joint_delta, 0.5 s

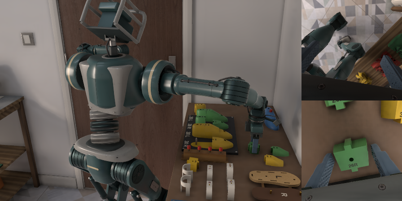R joints 67 103 -93 102 -89 64 -110, 269 -562 24, 0 1 -100, -95 -30 0, 67. L joints 96 41 -78 142 105 -96 147, 250 120 202, 0 -1 -100, 70 -71 1, 110. Torso joints 349. Base. Camera -965 -794 716, 79 49 -36, 51 -86 -4

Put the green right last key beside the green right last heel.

R493492491493498484501500 B500500500
